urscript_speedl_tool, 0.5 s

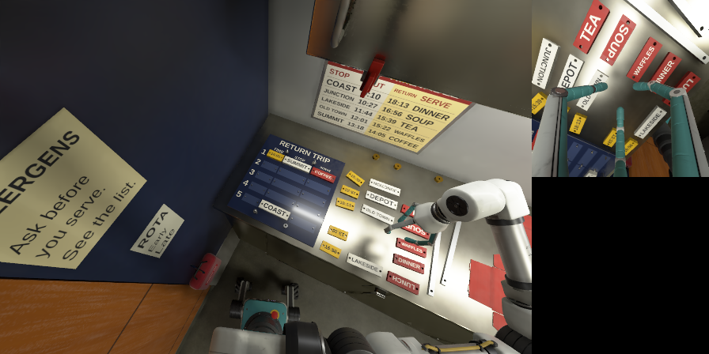R 450 749 173, 0 100 1, -40 1 -92, 56, tips 0 -35 199, 30 17 199, -30 17 199. Base. Camera 821, -1 89 45, 100 1 0

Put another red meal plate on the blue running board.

speedl(in_tool([0.107, 0.030, 0.063, -0.01, 0.00, 0.00]), a=5)
rq_move(173)
set_thumb([0.000, 0.000, 0.000])
set_index([0.000, 0.000, 0.000])
set_middle([0.000, 0.000, 0.000])
set_base([0.000, 0.000, 0.000])
